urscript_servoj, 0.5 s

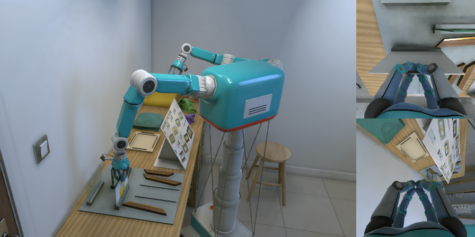R joints 85 5 -47 52 91 -80 -89, 491 144 398, -13 57 -81, -81 41 41, 5, tips 0 -9 124, 9 0 123, 0 9 123, -9 0 123. L joints 51 113 -139 92 -14 18 -77, 25 704 130, -1 1 -100, 100 5 -1, 0, tips 0 6 122, 6 0 123, 0 -7 122, -7 0 122. Torso joints 579. Base. Camera -1107 1143 1079, 74 -49 -46, -54 -84 4
servoj([1.4860, 0.0925, -0.8121, 0.9133, 1.5877, -1.4027, -1.5550]) # right
rq_move(244) # right
set_thumb([0.000, -0.009, 0.124]) # right
set_index([0.009, 0.000, 0.123]) # right
set_middle([0.000, 0.009, 0.123]) # right
set_ring([-0.009, 0.000, 0.123]) # right
servoj([0.8972, 1.9655, -2.4189, 1.6067, -0.2366, 0.3226, -1.3456]) # left
rq_move(255) # left
set_thumb([0.000, 0.006, 0.122]) # left
set_index([0.006, 0.000, 0.123]) # left
set_middle([0.000, -0.007, 0.122]) # left
set_ring([-0.007, 0.000, 0.122]) # left
set_torso([0.579])
set_base([0.000, 0.000, 0.0000])

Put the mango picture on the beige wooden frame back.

rq_move(247) # right
set_thumb([0.000, -0.009, 0.123]) # right
servoj([0.7786, 2.1291, -2.1541, 1.7062, -0.6342, 0.4231, -1.0040]) # left
set_thumb([0.000, -0.023, 0.096]) # left
set_index([-0.032, 0.000, 0.079]) # left
set_middle([0.000, 0.031, 0.080]) # left
set_ring([0.031, 0.000, 0.081]) # left
set_base([0.000, 0.000, 0.0001])
